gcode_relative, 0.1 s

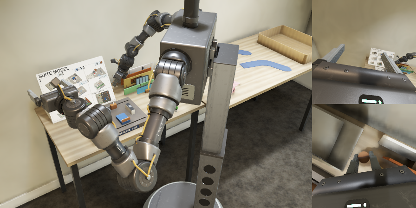R 589 -424 865, 46 -1 -89, -3 -100 0, 31. L 466 441 1406, 82 -56 -7, -57 -82 -6, 110. Base. Camera -134 1226 2022, 21 -77 -60, -97 -26 1

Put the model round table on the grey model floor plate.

T1 G91 G1 X-10.0 Y12.7 Z14.4 A0.1 B0.2 C0.8 S0.0
